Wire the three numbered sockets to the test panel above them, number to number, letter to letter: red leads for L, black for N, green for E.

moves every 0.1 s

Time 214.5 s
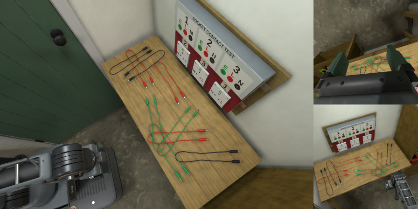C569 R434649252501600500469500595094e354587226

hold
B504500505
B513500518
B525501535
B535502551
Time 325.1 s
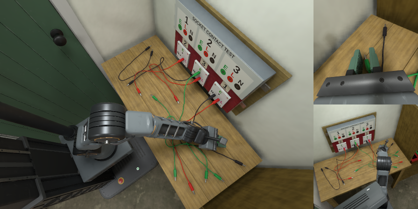C569 R560682271585549480476501403020e457600277

R469484484501521498500
R462486481500526499500
R458489481500528500500
R456491481500529500500
R457492482500529501500
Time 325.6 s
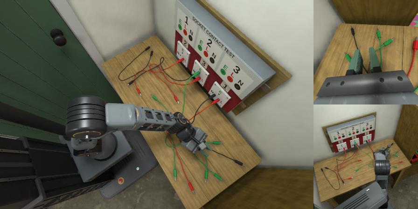C569 R538675261566549443434503425020e445593279

R458493482500529501500
R458494482500529501500
R458495483500529501500
R459496484499529501500
R459498484499529502500
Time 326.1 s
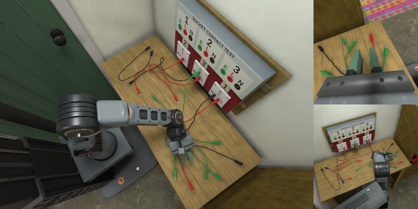C569 R516672251527550417405501469020e440591279

R462503484500527502500
R468509484500523501500
R480517487500516500500
R491520491500508500500
R496514495
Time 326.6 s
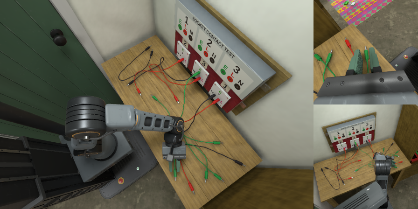C569 R504679244501550414400500499020e445593278

hold
hold
R501500500
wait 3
R501500500
hold
hold
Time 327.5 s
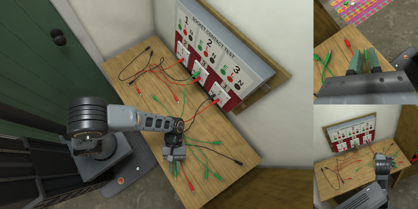C569 R504680244501550414400500499020e446594278

hold
R502506493500500500503
R504512487
R503518489500501500500
R501520495
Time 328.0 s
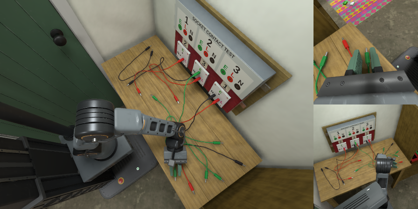C569 R505686240500550414400500500023e450596277

R501517498
R500512499
R500506500
hold
hold
R500502500500500501478
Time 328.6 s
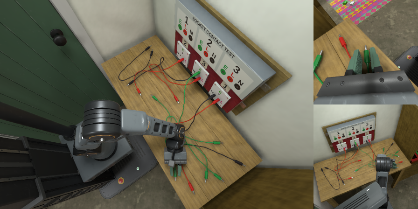C569 R506690239500550413400500500022e454598278

hold
hold
hold
hold
hold
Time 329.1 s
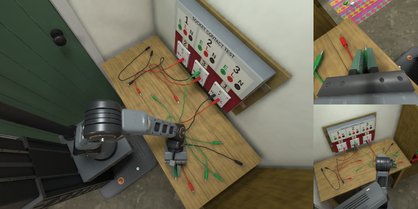C569 R506690240501550413400500499011e454598278

hold
hold
hold
R498500500
R498490501500499501500
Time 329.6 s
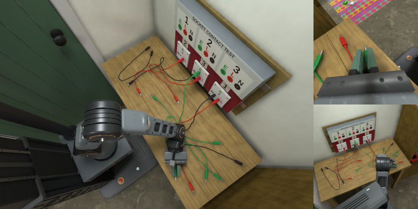C569 R506689240500550413400500499011e454598278

R501478504500496500500
R507470512501489500500
R512469520501481500500
R516470526500475500500
R518472529500472500500
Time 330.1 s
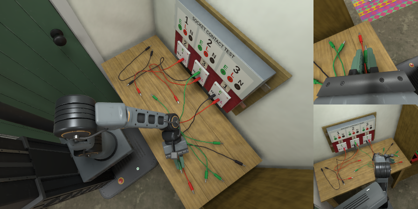C569 R511674249527550418405500468011e439591278

R520475530500471500500
R519476531500471500500
R519478532501471500500
R519479533501472500500
R519480533500472500500
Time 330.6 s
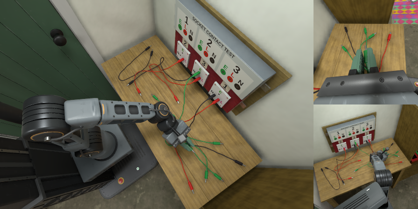C569 R521661267566551444436499424011e423587277

R519480534500471500500
R519480534501471500500
R519480534501471499500
R519481534501471499500
R519482534501471499500
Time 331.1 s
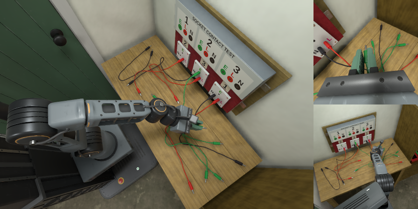C569 R531650287586550487485500401011e416586274

R518484534501471500500
R518485534501471500500
R518488534501472499500
R518491534501472499500
R517495531501475499500
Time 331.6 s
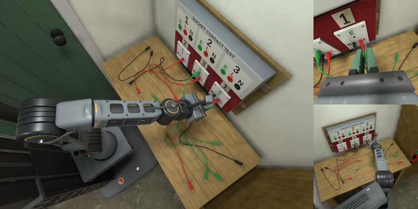C569 R539644306580550533538500407011e421586275

R516500526501479499500
R514507518500487500500
R511511511500493500500
R506507505
R502503501
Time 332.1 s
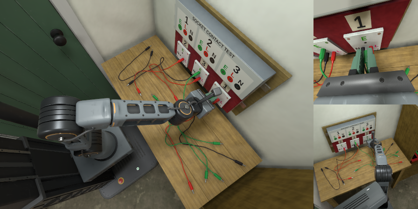C569 R545647313573549547554500416011e432588277

R500500500
hold
hold
R502501501
R504502502500499501500
R505501503
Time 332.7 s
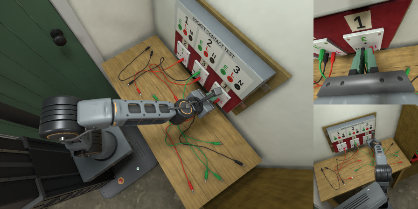C569 R545648314573550547554500416011e433589277

R505500503
R505500503
R505500503
R505500503
R505500503
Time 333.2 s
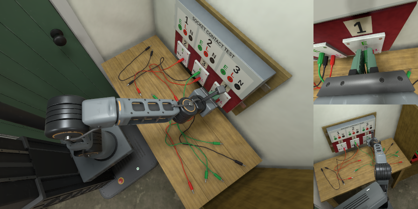C569 R548648315573550547554500416011e435589278

R506500503
R506500504
R506500504500500499500
R507500504
R509499505501500499500
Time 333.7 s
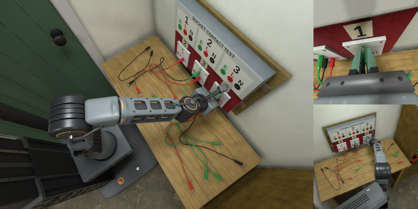C569 R550648316573550547554500416011e437590278

R510499505
R509499506501500498500
R512499507
R502501501500500500500
hold
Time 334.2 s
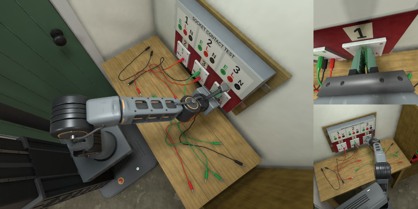C569 R550648317572550547554500416011e437590278

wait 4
R501500500
hold
hold
hold
R500500500
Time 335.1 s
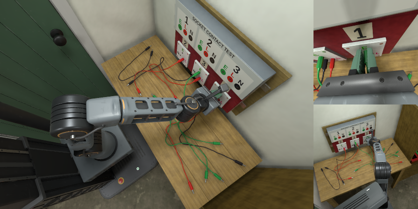C569 R550648317572550547554500416011e437590278

hold
hold
hold
hold
R500500500500500500510
R500500500500500500507
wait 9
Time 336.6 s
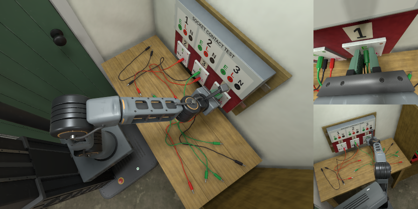C569 R550648317573550547554500416018e437590278

R500500500500500499500
hold
hold
R492493497500501500500
R483486493501503500500
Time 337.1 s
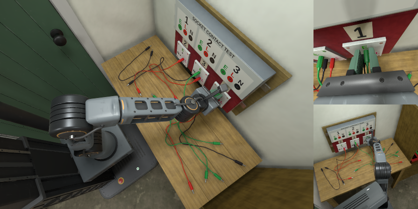C569 R549647316573550547554500416018e435590278

R471486492501509500500
R462492495500516500500
R455500502500522500500
R454509508500526500500
R457516512500527500500
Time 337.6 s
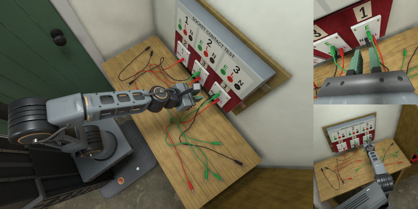C569 R529644315585548522525501403018e415586275

R460520515500527501500
R464524519500527501500
R468529522499528502500
R476535527499528502500
R484541529499527501500
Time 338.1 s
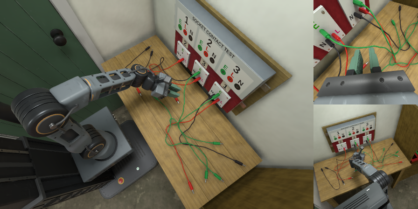C569 R510658325584550478474501404018e421587284

R493545527499524501500
R499543521499518501500
R502536510500511500500
R503527502
R502514498500501500500
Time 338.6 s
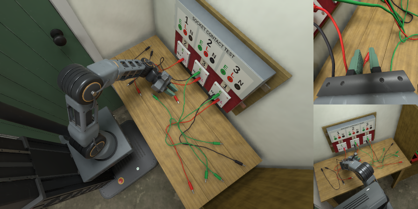C569 R509678334574550454447500415018e435597306

R501505499
hold
hold
R505507499500500500510
R510514497
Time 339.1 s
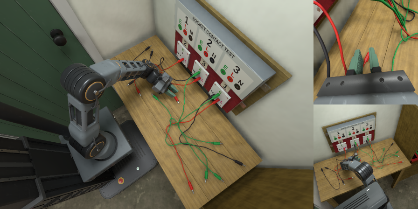C569 R510681334573550454447500415018e436598307

R510519498
R505520499501499500500
R502517499
R500512499
hold
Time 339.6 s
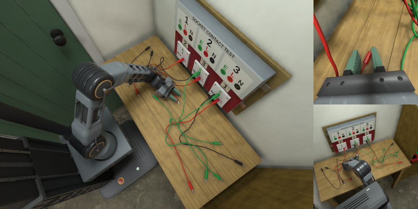C569 R513690333574550455447501415028e441602311

hold
hold
hold
hold
hold
